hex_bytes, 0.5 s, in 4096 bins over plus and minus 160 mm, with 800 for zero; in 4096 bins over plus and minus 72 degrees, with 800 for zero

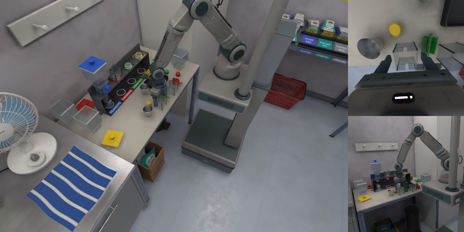R -84 879 781, 0 100 0, 42 0 91, 82. Base. Camera 940, 0 80 60, 100 0 0

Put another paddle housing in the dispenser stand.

8037FF80C800800800887800800800
